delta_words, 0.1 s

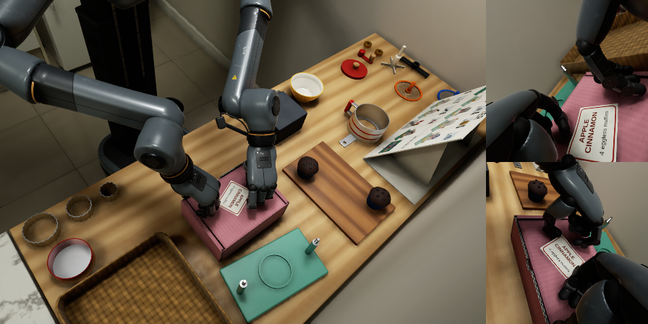R -15 721 383, -19 98 10, 95 21 -22, 26, tips 17 26 124, 25 68 124, 6 68 125, -14 68 121. L 118 740 406, 1 99 -10, -17 10 98, 13, tips 17 -26 108, 26 -67 109, 6 -44 75, -13 -41 67. Base. Camera 819, 11 82 56, 99 -13 0

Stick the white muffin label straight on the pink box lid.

R right 1 down 12 tipaway 0 open 1t500500500i500501501m500500500r500501500 L down 1 close 1t500500500i500500500m500500499r500501500
